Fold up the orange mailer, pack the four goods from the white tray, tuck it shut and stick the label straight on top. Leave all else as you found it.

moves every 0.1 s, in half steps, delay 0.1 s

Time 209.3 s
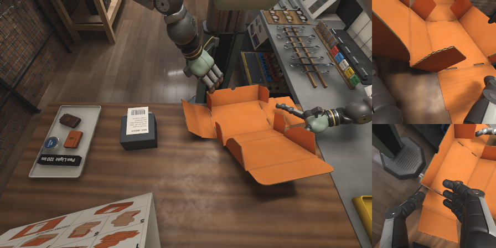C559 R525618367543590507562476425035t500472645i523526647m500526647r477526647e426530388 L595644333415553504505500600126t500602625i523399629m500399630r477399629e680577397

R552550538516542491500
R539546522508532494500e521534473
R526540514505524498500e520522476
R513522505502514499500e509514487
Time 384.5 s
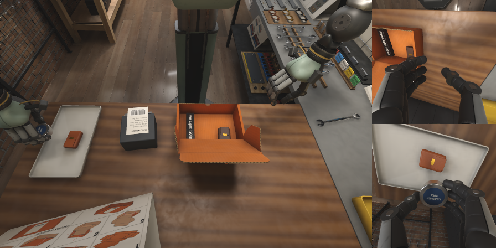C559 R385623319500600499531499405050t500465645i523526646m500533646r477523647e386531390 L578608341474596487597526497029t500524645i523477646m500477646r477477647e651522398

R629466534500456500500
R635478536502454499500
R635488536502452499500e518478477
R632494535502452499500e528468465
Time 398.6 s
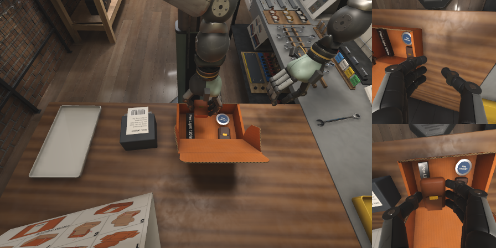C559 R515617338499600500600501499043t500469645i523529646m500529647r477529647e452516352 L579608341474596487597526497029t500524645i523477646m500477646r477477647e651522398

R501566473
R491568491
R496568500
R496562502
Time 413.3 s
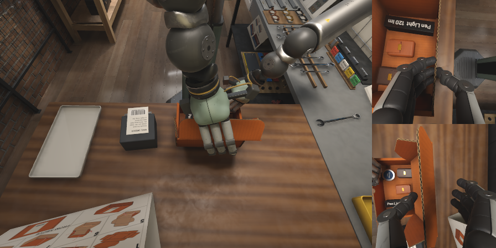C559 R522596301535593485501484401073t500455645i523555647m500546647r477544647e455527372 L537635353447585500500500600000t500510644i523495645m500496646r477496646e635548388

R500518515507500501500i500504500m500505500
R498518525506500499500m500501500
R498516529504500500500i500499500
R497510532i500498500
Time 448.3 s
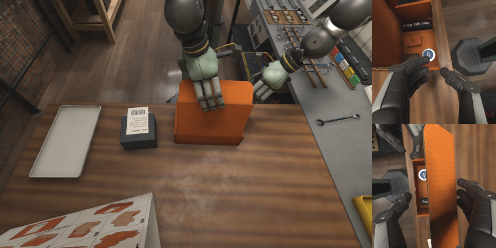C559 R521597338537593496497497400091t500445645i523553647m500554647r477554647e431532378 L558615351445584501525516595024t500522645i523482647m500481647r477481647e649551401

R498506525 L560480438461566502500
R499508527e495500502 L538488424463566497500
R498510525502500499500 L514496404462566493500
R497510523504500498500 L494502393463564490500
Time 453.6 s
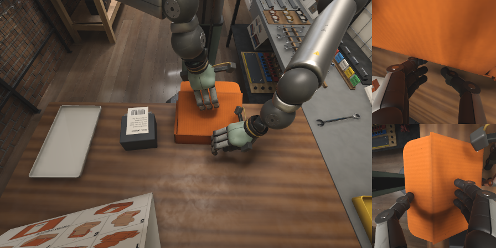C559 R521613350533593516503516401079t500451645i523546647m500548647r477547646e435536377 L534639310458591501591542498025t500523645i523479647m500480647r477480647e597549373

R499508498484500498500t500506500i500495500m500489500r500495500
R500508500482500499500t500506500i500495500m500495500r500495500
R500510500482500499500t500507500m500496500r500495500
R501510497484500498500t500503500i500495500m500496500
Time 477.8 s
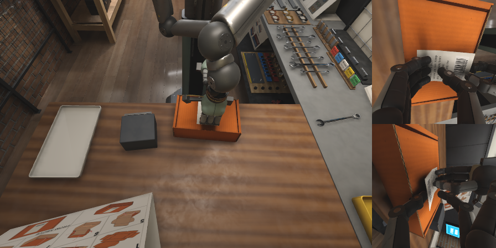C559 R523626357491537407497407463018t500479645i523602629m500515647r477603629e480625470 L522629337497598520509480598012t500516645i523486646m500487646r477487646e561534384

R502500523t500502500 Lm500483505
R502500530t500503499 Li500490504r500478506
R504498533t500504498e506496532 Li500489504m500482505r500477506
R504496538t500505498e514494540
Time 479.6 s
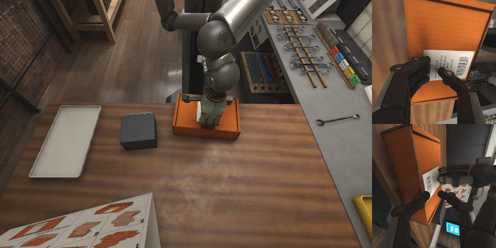C559 R524626367491537408497407463014t500483645i523603629m500515647r477603629e482623481 L522628337497598519509481598015t500516645i523484647m500484647r477485646e561534384

Li500497501m500489503
Lm500490504
R485498500500488500500 L503518507
R467496500500474500500 L504504509
R447494500500462500500e366504514 L506496513500500500500i500499501
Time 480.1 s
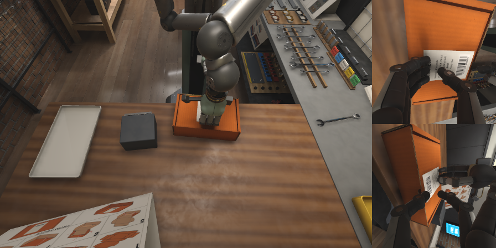C559 R523625367494537407498407463014t500483645i523603629m500515647r477603629e478624481 L522628337497598519509481598015t500516645i523483647m500484647r477484647e561534384

R434490499499456498500e339486527 L506490517494500501500i500503500m500493502
R431488498499454498500e321468517 L505488520489502500500i500504499m500496501r500489503
R432486495500458500500e314448496 L504490524487502499500m500504498r500495501
R431486492498460501500e325432478 L503494525487500499500m500508497r500510497
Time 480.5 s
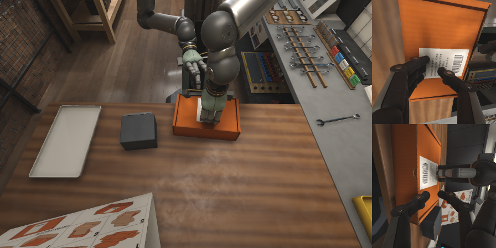C559 R511624366523537410509407464014t500483645i523603629m500515647r477603629e446622485 L523626340498599515509485598023t500516645i523484648m500476650r477470651e570530382

R426488487498462501500e340420467 L502498523485500500500m500508497r500514496
R413488478500462500500e349404452 L503506525484502498500r500513496
R405482468502464499500e363390443 L504510524484502498500
R417482472504472498500e402406452 L503514516
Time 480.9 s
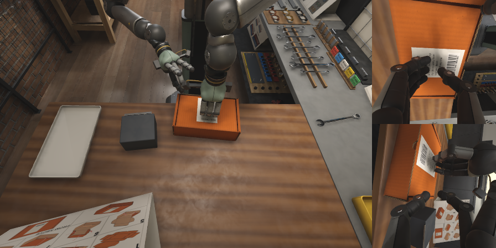C559 R495620363547536419519407469014t500483645i523603629m500515647r477603629e411605479 L523626345500600504510496599015t500516645i523485647m500484647r477482648e579527382

R437484476502480499500 L501516508m500501500
R452486480500486500500 L503516503
R465490485500492500500 L503514503
R481494493500496500500
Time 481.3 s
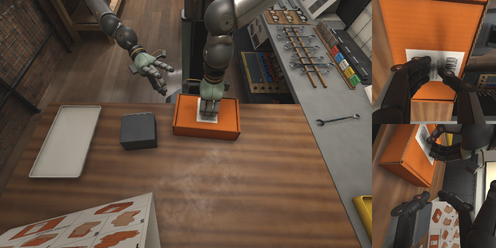C559 R480617357559537429524407471014t500483645i523603629m500515647r477603629e395589472 L523629346500600500510500599013t500516645i523486646m500485646r477485647e581528381

Li500499501
Lt500501500i500499501
Li500498501
R503500501
hold
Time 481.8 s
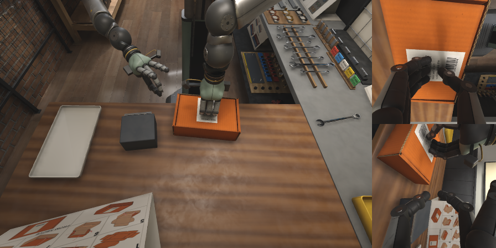C559 R477617356561537430524407472014t500483645i523603629m500515647r477603629e394587471 L523629346500600500510500599013t500517645i523486646m500485646r477485646e581528381

R503498503
R504498505 Li500497501m500499501
hold
hold
Lt500501500i500496501m500498501r500499500
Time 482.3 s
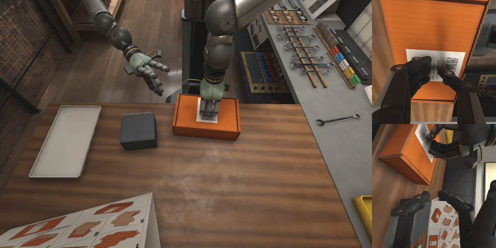C559 R478617357561537430524407472014t500483645i523603629m500515647r477603629e394587472 L523629346500600499510501599013t500517645i523486646m500485646r477485646e581528381

Lt500505500i500492501m500494501r500495500
L503508503t500510500i500487501m500489501r500490500
L503506503t500515500i500482501m500484501r500485500
Lt500518500i500478501m500479501r500482500
Lt500516500i500476501m500477500r500480500
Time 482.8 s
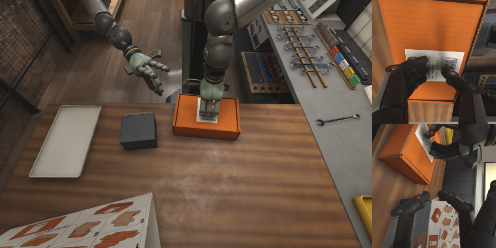C559 R478617357561537430524407472014t500483645i523603629m500515647r477603629e394587472 L523629346500600500510500599025t500524645i523479645m500481646r477478646e581529381

Li500475500m500475499r500480499
Lt500509500i500475499m500475498r500480498
Lt500509500i500475498m500477498r500482498
Lt500510500i500476498m500481498r500494501
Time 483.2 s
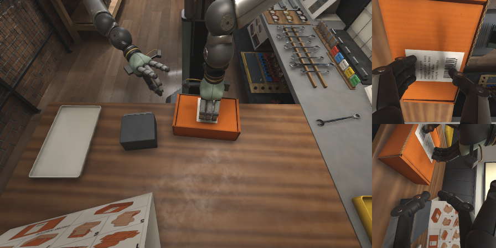C559 R478617356561537430524407472014t500483645i523603629m500515647r477603629e394587472 L523630346500600499510501599071t500540645i523455645m500451645r477452645e581529381

Lt500511500i500477497m500496501r500499502
Lt500509500i500487499m500505502
Li500507502m500509502
Li500515504r500502502
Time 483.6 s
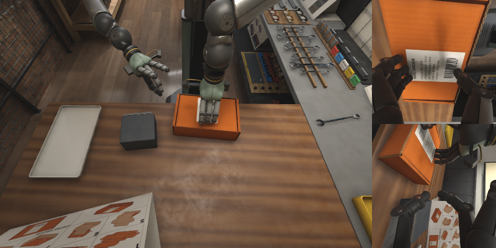C559 R478617356561537430524407472014t500483645i523603629m500515647r477603629e394587472 L523630346500600499510501599089t500550645i523432643m500444645r477448646e581528381

Li500515503m500504501
Lm500503501
L504502505
L506480504i500504501m500503501
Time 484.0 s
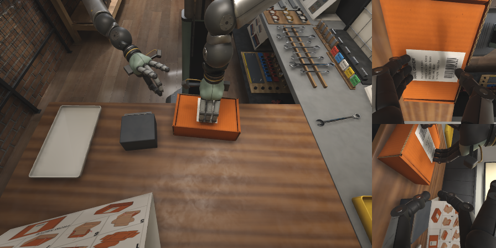C559 R478617356561537430524407472014t500483645i523603629m500515647r477603629e394587472 L523629346500600499510501599087t500553645i523447646m500447646r477448647e581528381

L512454503503500503500r500502501
L537432503502500510500i500502500m500501500r500501500
L566426505503500516500i500500499r500500499
L594432504504500523500i500499500r500499499e634470525
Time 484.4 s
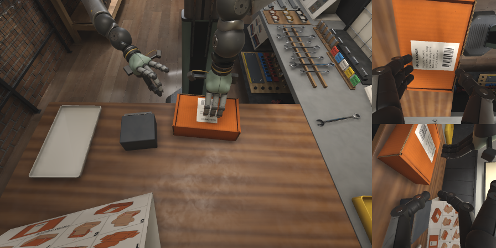C559 R477617356561537430524407472014t500483645i523603629m500515647r477603629e394587472 L528619346496600500510500599085t500553645i523450647m500450647r477450647e588524382

L611442503505500526500i500499500e647480539
L614452504506500528500m500499500e643496550
L605458503503500527500e627500557
L583466504504500523500
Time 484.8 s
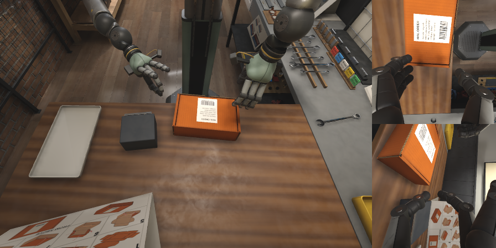C559 R478617356561537430524407472014t500483645i523603629m500515647r477603629e394587472 L551607347476597502510500599086t500553645i523449647m500449647r477449647e619519390

L565474504504500518500
L552480503503500512500
L538486501501500508500
L521492502
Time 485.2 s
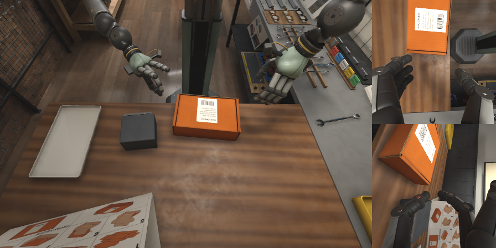C559 R478617356561537430524407472014t500483645i523603629m500515647r477603629e394587472 L564601347464593503510500599086t500553645i523449647m500449647r477449647e636520400

L508496503501500502500
hold
hold
R484494503t500499500m500502500
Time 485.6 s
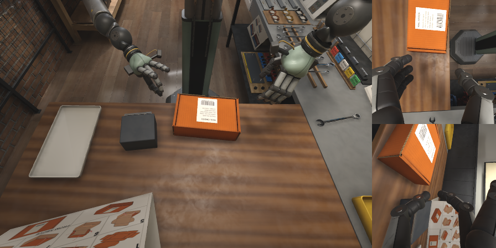C559 R478617356561537430524407472014t500483645i523603629m500515647r477603629e394587472 L566601347463593504510500599086t500553645i523449647m500449647r477449647e638521402

R467488504500502500500t500495500m500505500
R450484507t500492500m500508500
R440480507500504500500t500489500m500511500
R431478507498506501500t500489500m500511500
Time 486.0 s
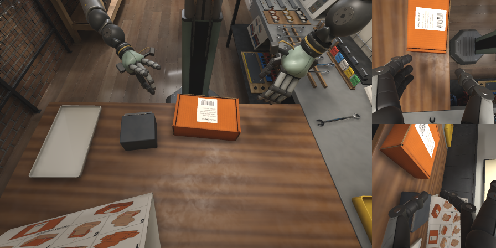C559 R469614357560537429524407471025t500478645i523603629m500520647r477603629e391581474 L566601347463593504510500599086t500553645i523449647m500449647r477449647e638521402

R427476509
R431478507500504500500 L501500502
R437480506500504500500
R446482507500504500500
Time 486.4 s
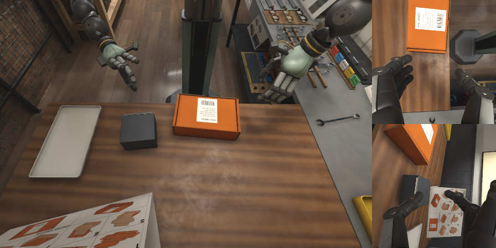C559 R454610358557537427523407471043t500469645i523603629m500530647r477603629e387572481 L565601347463593504510500599086t500553645i523449647m500449647r477449647e638521402

R459484506
R469488505500502500500
R477490504
hold
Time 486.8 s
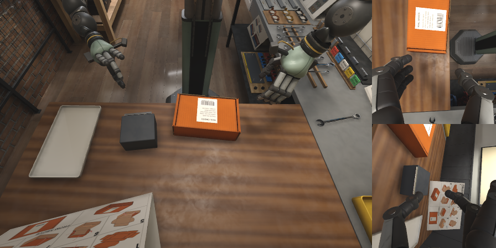C559 R445607359556537426522407470043t500469645i523603629m500530647r477603629e387570486 L565601347463593504510500599086t500553645i523449647m500449647r477449647e638521402

R496498502
hold
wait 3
R502496504
hold
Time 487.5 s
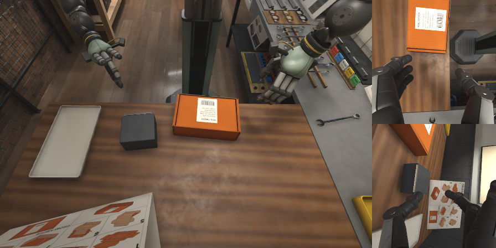C559 R444607359556537426522407470043t500469645i523603629m500530647r477603629e387570486 L565601347463593504510500599086t500553645i523449647m500449647r477449647e638521402

hold
hold
hold
hold
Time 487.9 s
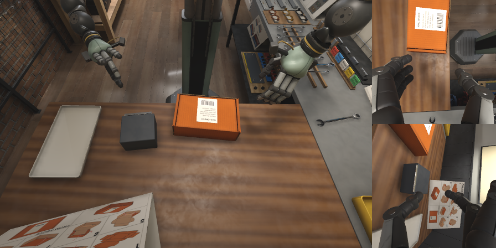C559 R444607359556537426522407470043t500469645i523603629m500530647r477603629e387570487 L565601347463593504510500599086t500553645i523449647m500449647r477449647e638521402

hold
hold
hold
hold
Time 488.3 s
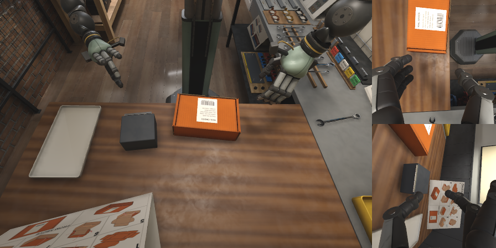C559 R444607359556537426522407470043t500469645i523603629m500530647r477603629e387570487 L565601347463593504510500599086t500553645i523449647m500449647r477449647e638521402

done
